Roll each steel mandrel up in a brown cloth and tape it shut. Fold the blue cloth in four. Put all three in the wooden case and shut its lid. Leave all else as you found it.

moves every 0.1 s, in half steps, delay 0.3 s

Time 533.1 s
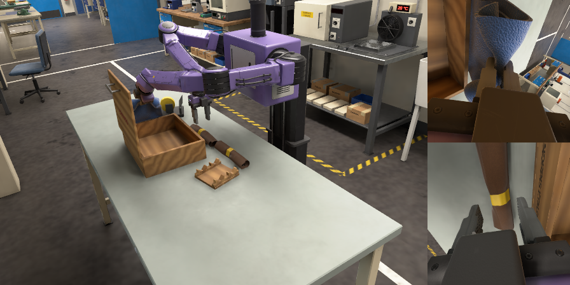C529 R475671609500600500415500448052e440583677 L410644610465567566468425559013e498597526

L518524462495500497500
L519524463493500498500
L517522466493500496500
L517520466
L516520468495500495500e508504483
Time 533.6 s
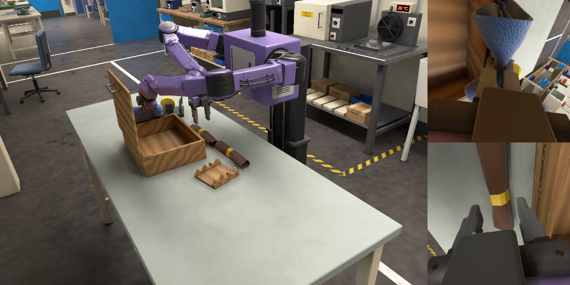C529 R475671609500600500415500448052e440583677 L414650602466569563467428561013e501597520

L514518469493500496500e510506483
L515518471493500496500e508504485
L513516471493500496500e509496487
L513516473493500496500
L512512476493500496500
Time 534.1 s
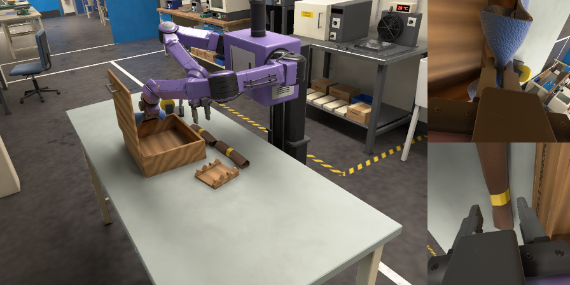C529 R475671609500600500415500448052e440583677 L418654596468573560465432564012e503597516

L512512478
L510512478495500497500
L510512478495500497500
L511512480495502497500
L511512480495502497500
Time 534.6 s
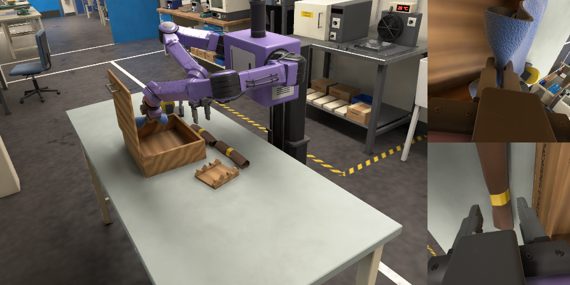C529 R475671609500600500415500448052e440583678 L420657590470576557464435567012e505596514

L510510483495500497500
L507506488
hold
hold
hold
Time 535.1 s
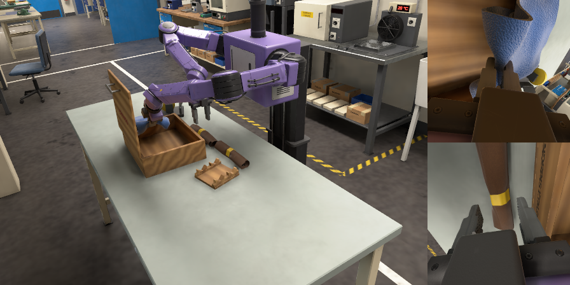C529 R475671609500600500415500448052e440583678 L422659587471578555463438569012e506595512

hold
L500500500
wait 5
L503502497498502501500
L505504495
L508504491498502499500
L510506491498502499500
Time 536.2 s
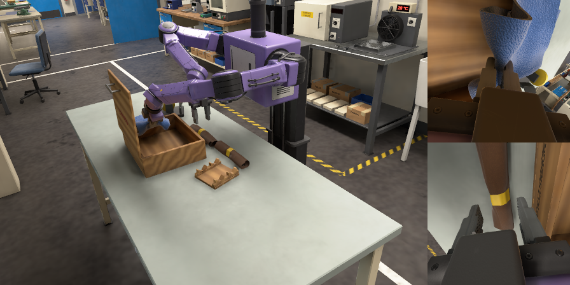C529 R475671609500600500415500448052e440583678 L422659586471579555463438569012e506595512

L510506491495504497500
L511508488
L511508488495504497500
L513510486495506497500
L514510484493506498500e506504492
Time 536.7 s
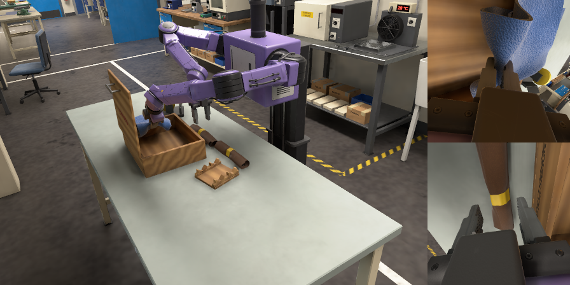C529 R475671609500600500415500448052e440583678 L424661585473580554464440571012e507595511

L515512481493506498500
L517514479493504498500
L518516476491504496500
L518518474490502495500
L520518474488502495500
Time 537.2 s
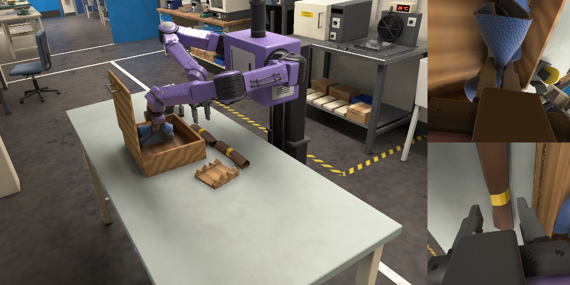C529 R475671609500600500415500448052e440583678 L426663581476582552465443574012e508595509

L519520472488502495500
L519522472488502495500
L519524472488502493500
L519528472486502494500e501502498
L517530472486500494500e503500497
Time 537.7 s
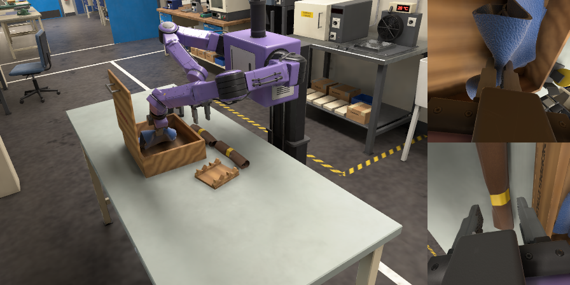C529 R475671609500600500415500448052e440583678 L430667576479586546465450579012e509594507

L515530473486500494500
L514530475486500494500
L514528475486500494500
L512528478486500494500
L512526478486500494500
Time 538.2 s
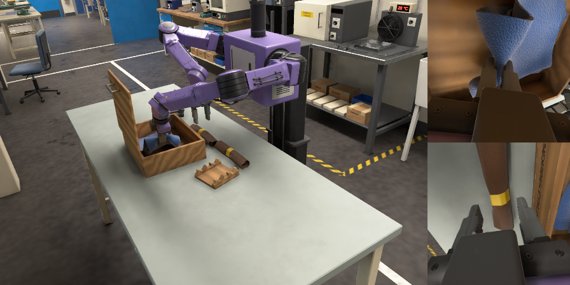C529 R475671609500600500415500448052e440583678 L434673570483591538463459583012e510593507

L511524480486500494500
L510522483486500496500
L508520485488500495500
L508518485488502495500
L507516488491500496500
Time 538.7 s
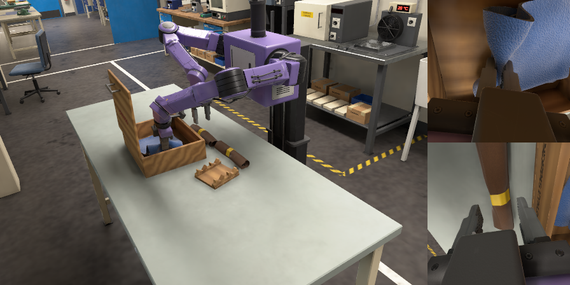C529 R475671609500600500415500448052e440583678 L437679565488595528461469587012e508592509

L505514490491500496500
L505514490
L506512492493502498500
L504510493495500497500
L505508495495500497500
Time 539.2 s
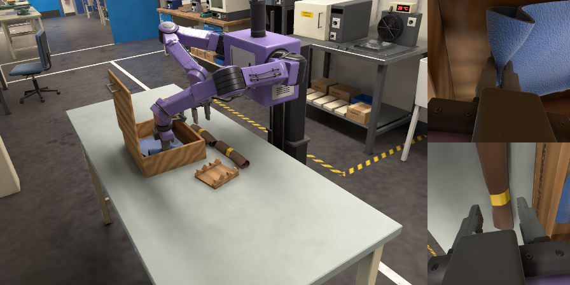C529 R475671609500600500415500448052e440583678 L438683562490597522461476589012e507592511

L503506495
hold
hold
hold
hold
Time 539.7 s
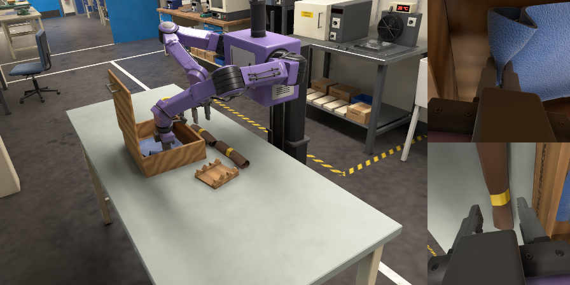C529 R475671609500600500415500448052e440583678 L439685561492598519460479589012e507592511

hold
L503502495500500500510e504508493
L504502493500500500518
L505502490
L504500491
L504500493
L501498496
L501494498
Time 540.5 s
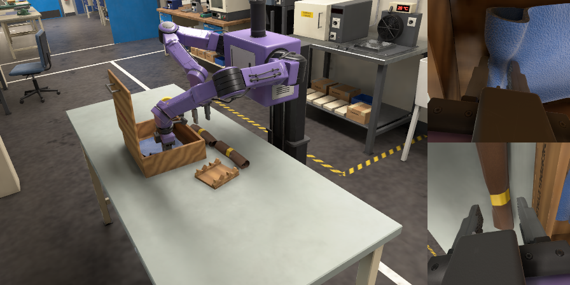C529 R475671609500600500415500448052e440583677 L439685560492598519460479589030e508593510

L501490498
L501484498
L501480498
L503472497498500499500
L503466495495500497503
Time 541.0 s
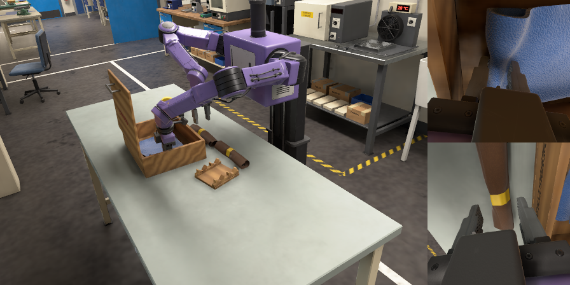C529 R475671609500600500415500448052e440583677 L440684559492598519460479589030e508592509

L503458495491500496500
L505454495488502495500
L507444496490502495500e504468505
L507436496493504496505
L509428495495506497500
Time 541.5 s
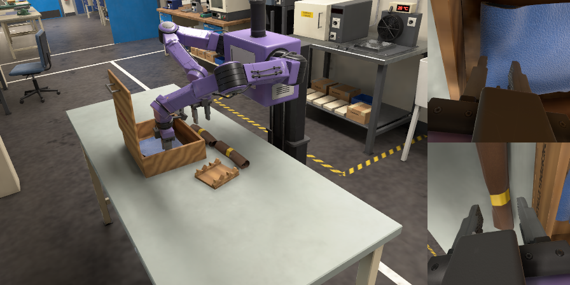C529 R475671609500600500415500448052e440583677 L440677558493599515460483590033e509586510

L510424497495510497500
L510436499497510497500
L506450500498508499500
L504472499
L502486499500502500503
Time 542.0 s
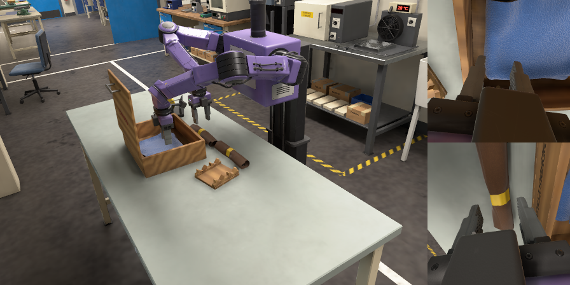C529 R475671609500600500415500448052e440583678 L442663557496599511464489593038e511578510

hold
hold
hold
hold
hold
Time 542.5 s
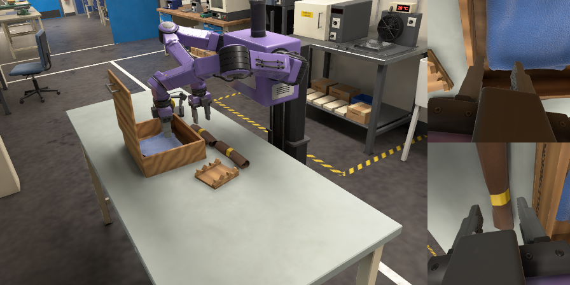C529 R475671609500600500415500448052e440583678 L443658557496599510466489594041e512576510

L495500505498506501503
L493500510499514502506e491512505
L490500515499518502500
L489500520499520502503
L487500520499524504500
L486500523499526504503
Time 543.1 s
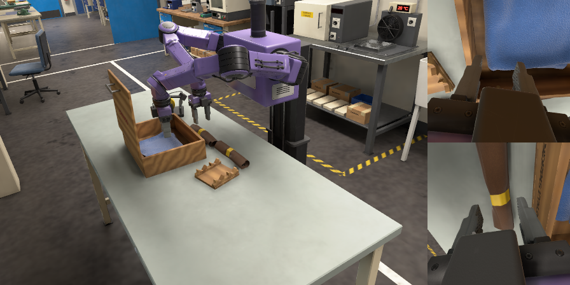C529 R475671609500600500415500448052e440583678 L442658558496599510472490595047e511577510

L486502523499528504500
L483500528499530504503
L482500530499534504500
L480502533498538507503e482518518
L479504535498540507500e480526518
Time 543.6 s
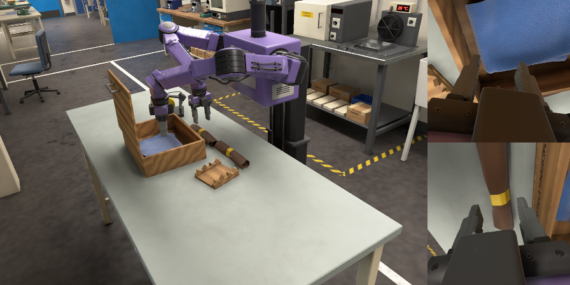C529 R475671609500600500415500448052e440583678 L439658563495599510491490599056e508579514

L477502538498542507503
L474504541498544507500
L473506543498544507503
L472510548498546507500
L469512551498546507503
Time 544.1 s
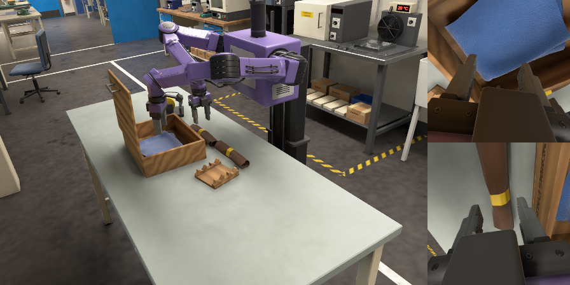C529 R475671609500600500415500448052e440583678 L434658571494599510521492597062e504583518

L469516551498548507500
L468518549498548507500e474538547
L471520546500548506500e479542541
L472522541500546506500e482540540
L477522536498540507500e486534537
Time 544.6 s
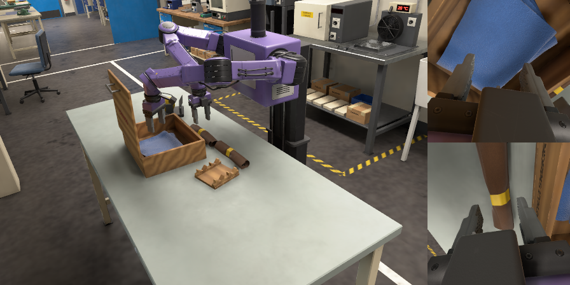C529 R475671609500600500415500448052e440583677 L427661581493599510554495584068e498589528

L480524531498534507503
L483526528499526504500
L486530523499518502500
L487534520499512502500
L488534518499510502500
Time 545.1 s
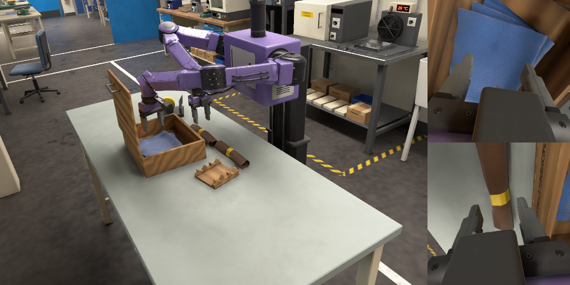C529 R475671609500600500415500448052e440583678 L422666589493599512576498565071e495597536

L490534515499510502500
L491532513501508502500
L495532510501508502500
L495530510501506502500
L496528507499506502500
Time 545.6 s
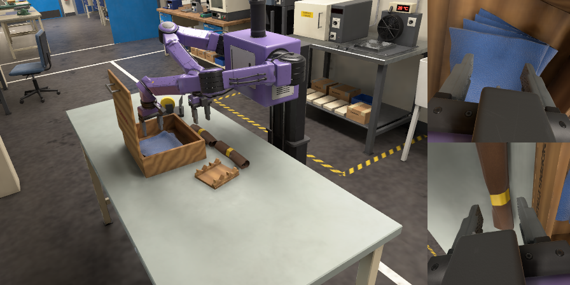C529 R475671609500600500415500448052e440583678 L420674593493599511581499558071e493602543

L495526505498506501500
L497524505498506501500
L497522505
L499514502501504502500
hold
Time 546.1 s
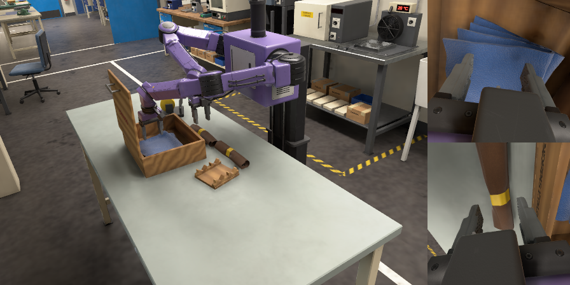C529 R475671609500600500415500448052e440583678 L419680594493599511584500554071e493606547

L500502500
hold
hold
hold
hold
L500502500
